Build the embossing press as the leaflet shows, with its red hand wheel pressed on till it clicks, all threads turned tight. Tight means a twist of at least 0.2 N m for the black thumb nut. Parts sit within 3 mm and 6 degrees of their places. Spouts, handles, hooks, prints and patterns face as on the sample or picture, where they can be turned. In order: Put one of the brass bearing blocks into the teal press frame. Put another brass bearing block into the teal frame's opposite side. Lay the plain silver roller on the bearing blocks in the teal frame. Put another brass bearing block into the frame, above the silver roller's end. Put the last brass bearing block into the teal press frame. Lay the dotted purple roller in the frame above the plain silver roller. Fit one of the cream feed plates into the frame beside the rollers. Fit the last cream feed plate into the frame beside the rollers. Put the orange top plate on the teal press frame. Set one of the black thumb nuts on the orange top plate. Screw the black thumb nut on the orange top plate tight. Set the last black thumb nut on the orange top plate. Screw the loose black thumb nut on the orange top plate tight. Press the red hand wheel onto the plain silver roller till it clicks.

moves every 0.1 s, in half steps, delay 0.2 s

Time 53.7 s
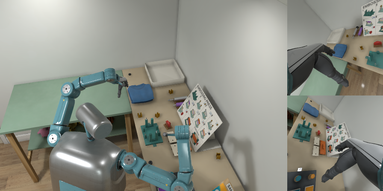C541 R542784469500600500537500593096t515488623i521606624m504606625e536793404 L454768565500600500463500407096t515512623i521394624m504394625e376747542

hold
B501501497
B505505490
B510510480
B514516470
B519520461
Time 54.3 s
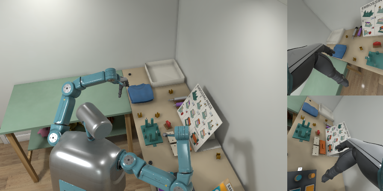C541 R542784468500600500539500592096t515488623i521606624m504606625e535793404 L456768565500600500461500408096t515512623i521394624m504394625e377747543

B523524453
B527528445
B530531438
B534534432
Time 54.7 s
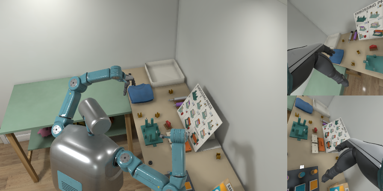C541 R540784462500600500551500586096t515488623i521606624m504606625e525793399 L466768570500600500449500414096t515512623i521394624m504394625e385747556

B536536427
B538537424
B539538422
B540538421
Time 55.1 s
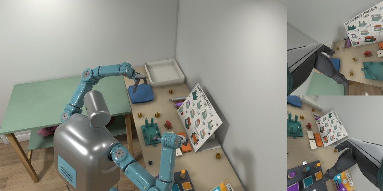C541 R535784454500600500566500576096t515488623i521606624m504606625e507793395 L482768573500600500434500425096t515512623i521394624m504394625e402747577

B540538421
B539538422
B537537425
B535535429
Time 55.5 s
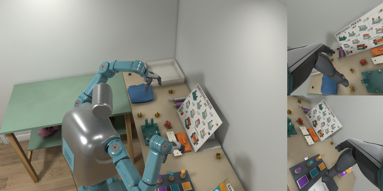C541 R526784444500600500583500555096t515488623i521606624m504606625e486793394 L507768573500600500416500445096t515512623i521394624m504394625e427747596

B533532434
B529529440
B525526447
B521523455
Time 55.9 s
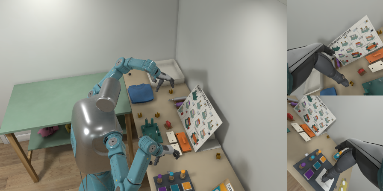C541 R516784438500600500593500536096t515488623i521606624m504606625e466793398 L526768568500600500407500464096t515512623i521394624m504394625e454747608

B517518464
B513513474
B508509484
B503504493
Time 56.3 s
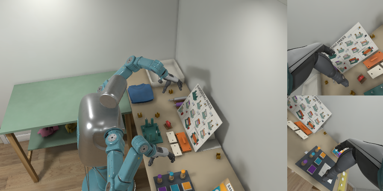C541 R510784435500600500597500524096t515488623i521606624m504606625e454793402 L537768563500600500403500476096t515512623i521394624m504394625e472747612

hold
hold
hold
hold
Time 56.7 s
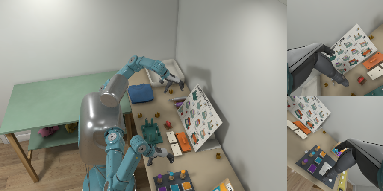C541 R509784435500600500598500522096t515488623i521606624m504606625e452793404 L538768562500600500402500478096t515512623i521394624m504394625e476747613

hold
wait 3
Li501500500m501500500
Li502500500
Li502500500m502500500
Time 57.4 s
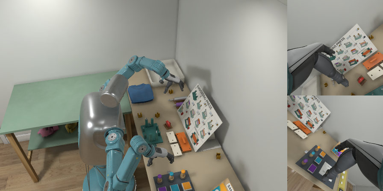C541 R509784435500600500598500522096t515488623i521606624m504606625e452793404 L538768562500600500402500478096t515512623i522395624m505394625e475747613

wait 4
L501506509500496500500t500498501i501505501m500502500
L502514521500490500500t500493501i501511501m500508500
L503528541500480500500t500488501i500514501m500512500
L501540557500472500500t500487501i500512500m500512500
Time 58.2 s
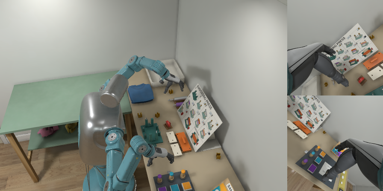C541 R509784435500600500598500522096t515488623i521606624m504606625e452793404 L538769563500600500403500476096t515511623i524398625m506395625e475747614

L502548568500468500500i500511500m500512500
L504550574500464500500t500495499i500511500m500512500
L505552576500462500500t500497498i500511500m500512500e494514538
L505552576500464500500t500492499i500511500m500512500
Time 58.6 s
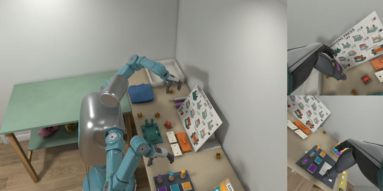C541 R509784435500600500598500522096t515488623i521606624m504606625e452793404 L539776574500600500408500460072t515497626i524412626m506409625e475750621

L504552574500464500500t500490500i500506500m500512500
L505552576501464502500t500489500i500506500m500505500
L505552576501462502500t500489500m500505500
L504552574500462500500t500501500i500502500m500501500
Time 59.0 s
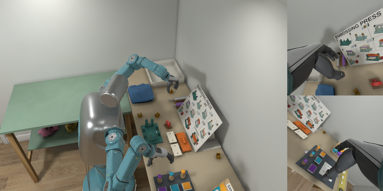C541 R509784435500600500598500522096t515488623i521606624m504606625e452793404 L540789592500600500425500434048t515488625i524426626m506426625e474754630

L504552574500464500500t501488498i499508498m500509498e498522526
L505552576500464500500t500498500i500501500m500501500e497520524
L504550574500464500500t500495500e499520520
L504552574500464500500t500489498i500503499m500504499e496510515
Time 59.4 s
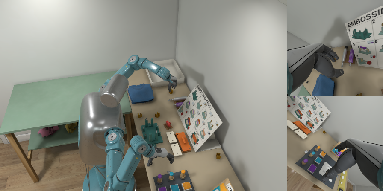C541 R509784435500600500598500522096t515488623i521606624m504606625e452793404 L540800608500600499446499416032t516479624i523432625m506431624e473759636

L505552576502464499500t499499500i500499500m500499500e494508513
L504550574502464499500i500498500
L504552574501462502500
L505552576501462502500
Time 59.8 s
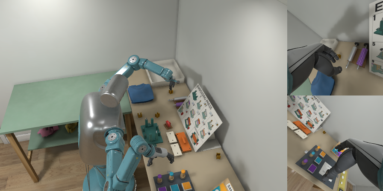C541 R509784435500600500598500522096t515488623i521606624m504606625e452793404 L541811624500600500470500405027t515474624i524432625m506431625e472762640

L505552576500464500500
L504552574500464500500
L504552574502464499500
L505552573502464499500
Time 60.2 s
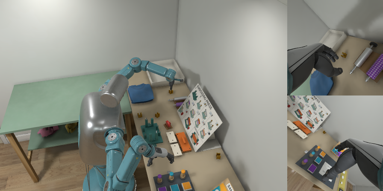C541 R509784435500600500598500522096t515488623i521606624m504606625e452793404 L542822640500600499498499400033t515477624i524429625m506429625e474769643

L504552574502464499500e517530493
L504552574500464500500
L505550573500464500500
L505552569500466500500
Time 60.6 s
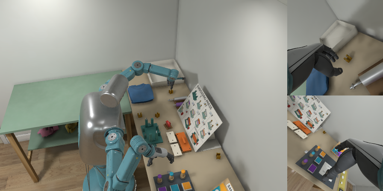C541 R509784435500600500598500522096t515488623i521606624m504606625e452793404 L543833657500600500525500403033t515477624i524429625m506429625e477777643

L503550548502476499500
L502544528502488499500
L501532512502496499500
L501522502
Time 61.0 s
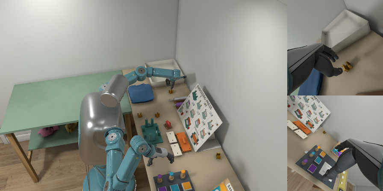C541 R509784435500600500598500522096t515488623i521606624m504606625e452793404 L544844669500600499544500410033t515477624i524429625m506429625e482787638

L502512499
L502508499
hold
hold
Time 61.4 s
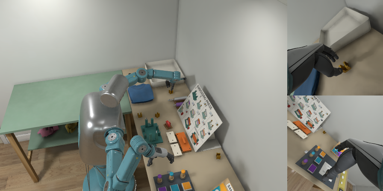C541 R509784435500600500598500522096t515488623i521606624m504606625e452793404 L544848670500600500545500411033t515477624i524429625m506429625e483790637

hold
L506506498500498500500
L512516497
L509530496
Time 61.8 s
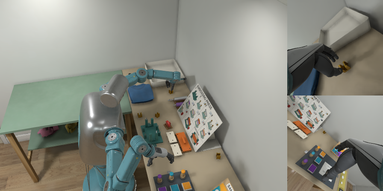C541 R509784435500600500598500522096t515488623i521606624m504606625e452793404 L544849670500600500545500411033t515477624i524429625m506429625e483790637

L503536498
L502532499
L503522501
L500512500
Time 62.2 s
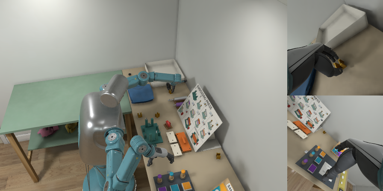C541 R509784435500600500598500522096t515488623i521606624m504606625e452793404 L546855669500600500546500411033t515477624i524429625m506429625e486795633

L498506501
hold
hold
hold
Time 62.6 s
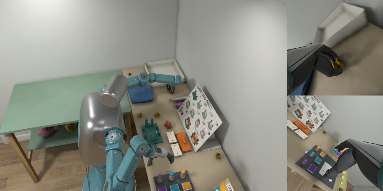C541 R509784435500600500598500522096t515488623i521606624m504606625e452793404 L546858669500600500546500411033t515477624i524429625m506429625e486797633

L500500500t500495500i500504500m500504500
hold
Li500504500m500504500
Lt500496500i500504500m500504500
Li500504500m500504500
Lt500496500i500504500m500504500
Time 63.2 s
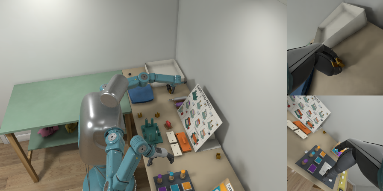C541 R509784435500600500598500522096t515488623i521606624m504606625e452793404 L546858669500600500546500411025t515473624i524433625m506433625e486797633

Lt500496500i500504500m500504500
Lt500501500i500502500m500499500
Lt500497499m500501499
Lt501492498i499502499m500503499
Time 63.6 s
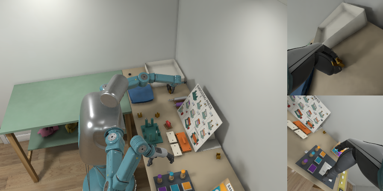C541 R509784435500600500598500522096t515488623i521606624m504606625e452793404 L546858669500600500546500411019t515470625i524437625m506437625e486797633

Lt501493498m500503499
Li500502499
Lt500495499
Lt500496499
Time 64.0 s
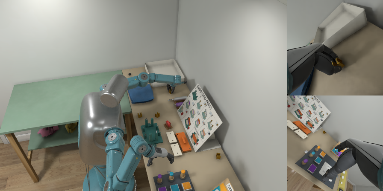C541 R509784435500600500598500522096t515488623i521606624m504606625e452793404 L546858669500600500546500411017t515469624i523437625m506437625e486797633

hold
L500494500
L500482500
L500460500
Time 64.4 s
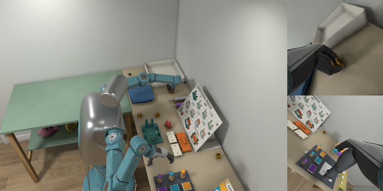C541 R509784435500600500598500522096t515488623i521606624m504606625e452793404 L546858669500600500546500411017t515470624i524437625m506437625e486797633

L499436498
L497424488500508500500
L492426469500520500500t500494498i499503499m500503499
L487442458500530500500t500493498
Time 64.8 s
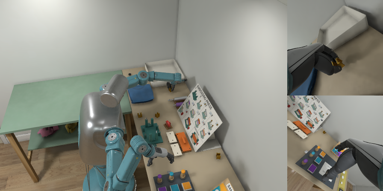C541 R509784435500600500598500522096t515488623i521606624m504606625e452793404 L546850669500600500546500411017t515470624i524437625m506437625e485793634

L485462452500536500500m500504499e458452542
L483478449498538501500
L482488447498536501500
L484492446500538500500
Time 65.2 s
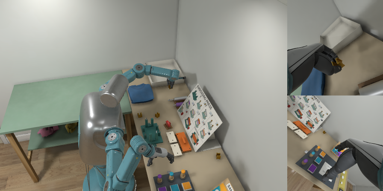C541 R509784435500600500598500522096t515488623i521606624m504606625e452793404 L543837661500600501527500404017t515469624i523438625m506437625e478781643

L484494446500538500500
L484494446498538501500
L484494446498538501500
L485494448500538500500e482486512
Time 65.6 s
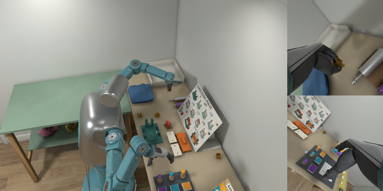C541 R509784435500600500598500522096t515488623i521606624m504606625e452793404 L540835650501600501500501400017t515469624i523438625m506437625e471777649

L485494448498538501500e482482509
L485494448498538501500
L484492446500536500500
L484492446500536500500
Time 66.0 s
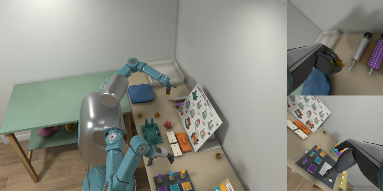C541 R509784435500600500598500522096t515488623i521606624m504606625e452793404 L536834638500600500472500404017t515469624i523438625m506437625e467775652

L483494449498538501500
L483494449498538501500
L485494448500538500500
L484494446500538500500
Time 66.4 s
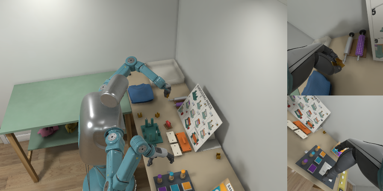C541 R509784435500600500598500522096t515488623i521606624m504606625e452793404 L533833627500600500446500416017t515469624i523438625m506437625e464773654

L484494446500538500500
L485492448500538500500e494492502
L485492448498538501500e494488499
L485494448498538501500
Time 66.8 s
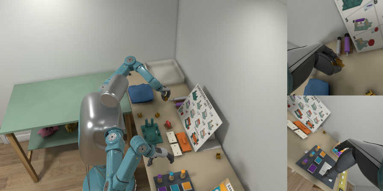C541 R509784435500600500598500522096t515488623i521606624m504606625e452793404 L529832616500600501425501434017t515469624i523438625m506437625e463773654

L485494448500536500500
L483494449500536500500
L484494446500538500500
L484494446498538501500
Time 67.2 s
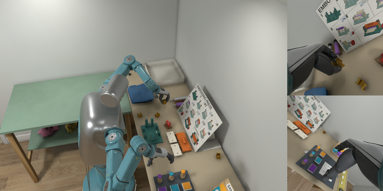C541 R509784435500600500598500522096t515488623i521606624m504606625e452793404 L526831604500600500410500457017t515469624i523438625m506437625e463771654

L484494446498538501500
L483494449500538500500e502494496
L483494449500538500500e506494491
L485492448500538500500e507496493
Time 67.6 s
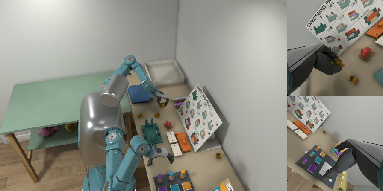C541 R509784435500600500598500522096t515488623i521606624m504606625e452793404 L522829593500600500401500484017t515469624i523438625m506437625e463771654

L484492446500538500500e511498491
L484494446500538500500e511496491
L485494448498538501500e511496488
L485494448498538501500e511496491
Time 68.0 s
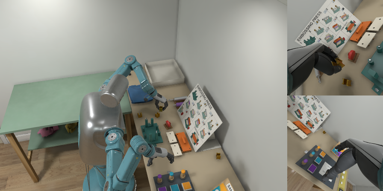C541 R509784435500600500598500522096t515488623i521606624m504606625e452793404 L519828582501600501401500513017t515469624i523438625m506437625e465770652

L483494449500538500500
L483494449500536500500
L484494446500538500500
L484494446500538500500
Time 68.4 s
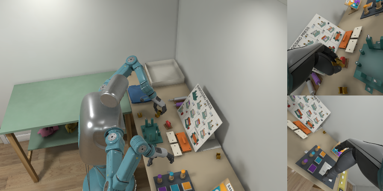C541 R509784435500600500598500522096t515488623i521606624m504606625e452793404 L515827570500600500408500540017t515469624i523438625m506437625e468769649

L485494448500538500500
L485492448498538501500
L485494448498538501500
L484494446499538498500e524498472
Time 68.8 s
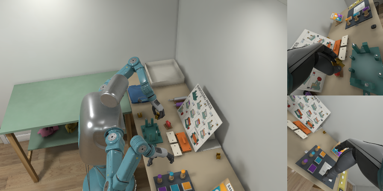C541 R509784435500600500598500522096t515488623i521606624m504606625e452793404 L512826559501600501423500564017t515469624i523438625m506437625e472769644

L482494447499538498500
L483492449500538500500
L485492448500536500500
L485498448500536500500
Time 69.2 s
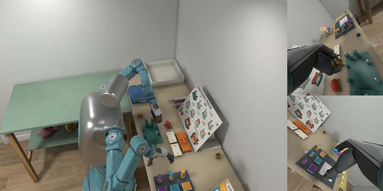C541 R509784435500600500598500522096t515488623i521606624m504606625e452793404 L508824548501600500444501583017t515469624i523438625m506437625e477770638

L483504449500538500500t500494499i500503500m500505498
L487520458500530500500
L492536474500518500500
L497540488500508500500e511518491
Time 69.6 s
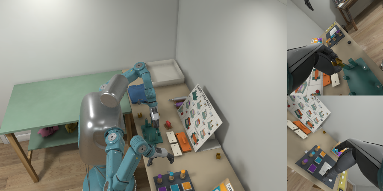C541 R509784435500600500598500522096t515488623i521606624m504606625e452793404 L505824536501600500469500595017t515469624i523438625m506438625e484773630

L498530497e505512497
L500518500e501506502
L501510502e499502503
hold
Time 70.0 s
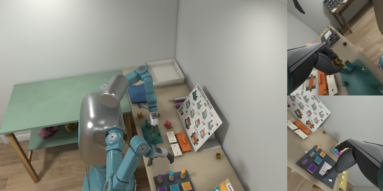C541 R509784435500600500598500522096t515488623i521606624m504606625e452793404 L504831533501600500477500597017t515470624i524438625m507438625e487777627

hold
L500500500
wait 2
L501506497501500504500
L501514494500500507500
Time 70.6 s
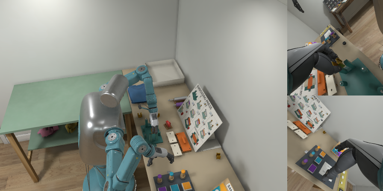C541 R509784435500600500598500522096t515488623i521606624m504606625e452793404 L504833533501600500477500597017t515470624i524438625m507438625e487778627

L501522497
L499526498
L500538500
L500548500
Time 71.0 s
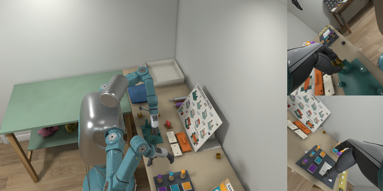C541 R509784435500600500598500522096t515488623i521606624m504606625e452793404 L504836532498600500477499597017t515470624i524438625m507438625e488780626

L500552500
L499550498e505520497
L498538501
L500524500
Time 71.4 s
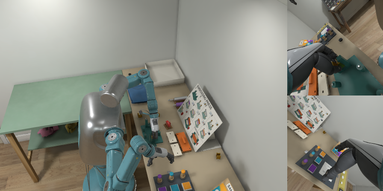C541 R509784435500600500598500522096t515488623i521606624m504606625e452793404 L504846532498600500477499597017t515470624i524438625m507438625e489785626

L500512500t501492498i500503499m499505498
L500506500
L500502500
Li499503499m500503499
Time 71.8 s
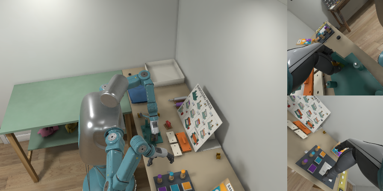C541 R509784435500600500598500522096t515488623i521606624m504606625e452793404 L504851532498600500477499597016t515470624i524438625m506438625e489788625

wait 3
Ri501500500
Ri502500500m501500500
Rm502500500
Rm502500500
hold
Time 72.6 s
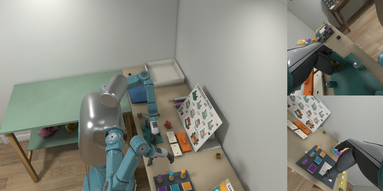C541 R509784435500600500598500522096t515488623i523605624m505606625e452793404 L504851532498600500477499597016t515469624i524438625m506438625e489788625

Ri501500500
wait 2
L500500500t500493498i500502499m500502499
Lt500501500i500496500m500496500
Lt500509500i500489500m500490500
Lt500512500i500488500m500488500
Lt500511500
Lt500505500
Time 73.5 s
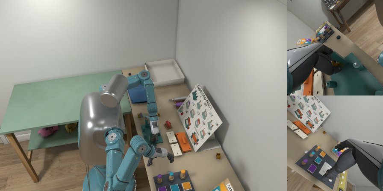C541 R509784435500600500598500522096t515488623i524605624m506606625e452793404 L504851532498600500477499597023t515472624i524434625m506434625e489788625

Lm500499500
hold
hold
hold
L500494500
